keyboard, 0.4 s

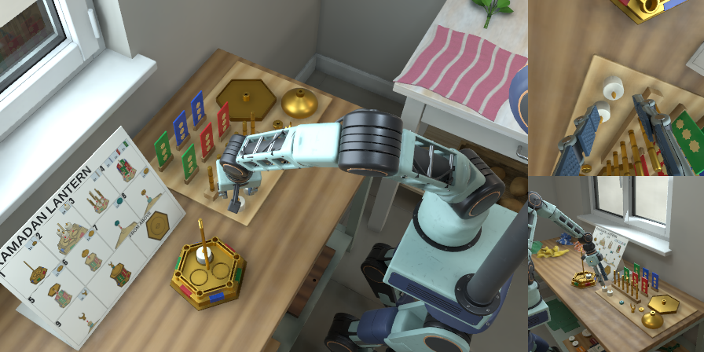R -57 1153 789, -5 94 34, -99 0 -16, 54. Base. Camera 1242, 1 81 59, 100 -1 0

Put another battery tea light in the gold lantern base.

> f11 w1
